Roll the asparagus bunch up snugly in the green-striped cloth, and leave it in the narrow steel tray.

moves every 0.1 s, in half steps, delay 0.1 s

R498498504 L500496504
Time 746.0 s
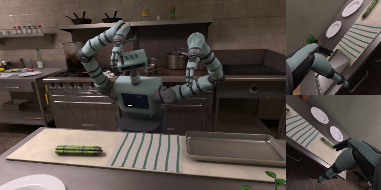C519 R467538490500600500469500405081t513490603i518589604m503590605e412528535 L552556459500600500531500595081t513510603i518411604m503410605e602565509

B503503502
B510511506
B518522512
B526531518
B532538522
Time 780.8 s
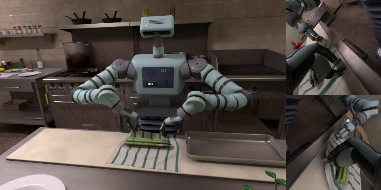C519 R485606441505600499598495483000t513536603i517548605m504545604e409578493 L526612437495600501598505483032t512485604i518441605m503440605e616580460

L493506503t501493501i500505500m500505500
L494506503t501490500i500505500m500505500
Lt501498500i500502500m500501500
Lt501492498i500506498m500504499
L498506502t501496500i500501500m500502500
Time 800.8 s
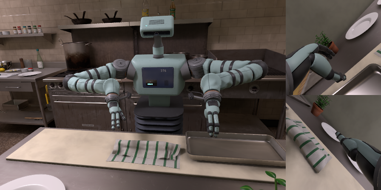C519 R472595428512596474503473404024t547588562i522619584m503629586e399561499 L556584394494594467516534593060t513497605i518424605m503424606e630545464

R591510517499516486500e561540435
R591510517499516486500
R593510516497514486500
R587520516498512488500
R574534514500512488500
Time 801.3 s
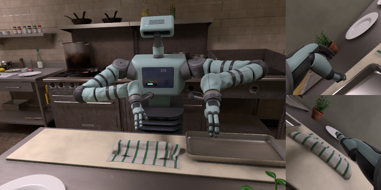C519 R498599432521593470486473405024t547588562i522619584m504629586e417573483 L556584394494594467516534593060t513497605i518424605m503424606e630545464

R551542510500508492500e548542486
R522546506499502496500e518526500
R503544504e500520510
R496538503e498516511
R498526511
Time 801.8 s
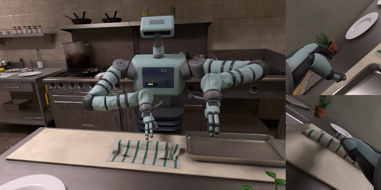C519 R507611434524592470480474406024t547588562i522619584m503629586e428584480 L556584394494594467516534593060t513497605i518424605m503424606e630545464

R503512526
R505504538
R508502539m499497503
R506490531
R501472518m499497503e505496495
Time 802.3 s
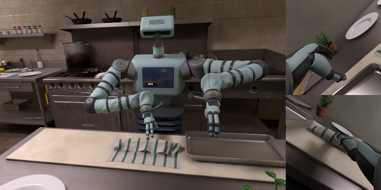C519 R508614441524592469480474406024t547588562i522619584m504629585e428590483 L556584394494594467516534593060t513497605i518424605m503424606e630545464

R498468500m500499500e502484489
R495482485m500501499e498482490
R494502481e495490497
R496520491e496502503
R500522508e499510506
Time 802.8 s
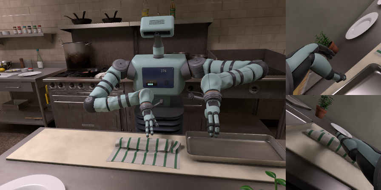C519 R508611439524592470480474406024t547588562i522619584m503629585e428588481 L556584393494594467516534593060t513497605i518424605m503424606e630545464

R503512528e504516509
R507504537e508518511
R508502539m500497503e510520510
R507492533m500497504e509516506
R503472518m500497504e510506498
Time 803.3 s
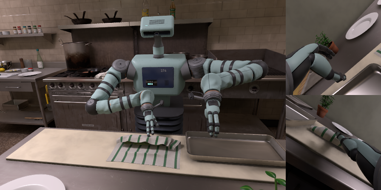C519 R509614447524592469480474406024t547588562i522619584m504629585e429592484 L556584394494594467516534593060t513497605i518424605m503424606e630545464

R497464494m500499501e504488489
R492470469m500500499e495472485
R492482467m500501499e491472487
R495490485
hold
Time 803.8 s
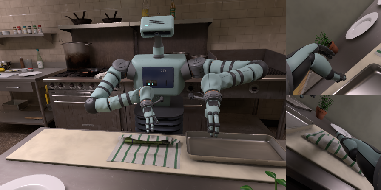C519 R509608442524592470480474405024t547588562i522619584m504629586e430589482 L556584393494594467516534593060t513497605i518424605m503424606e630545464

hold
hold
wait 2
R496498503
hold
hold
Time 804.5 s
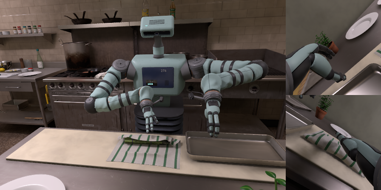C519 R508608442524592470480474405024t547588562i522619584m504629586e429589482 L556584393494594467516534593060t513497605i518424605m503424606e630545464

hold
R505506493
R511516484
R508520488
R504522499
R501522506
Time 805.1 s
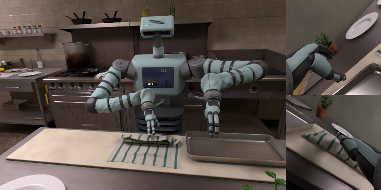C519 R510611440524592470480474405024t547588562i522619584m504629586e430589482 L556584393494594467516534593060t513497605i518424605m503424606e630545464

R499520504
R495514485e495490497
R491512465e492478489
R489512455i499502498m498496504e494478489
R488514451i499501498m498496504e496480491
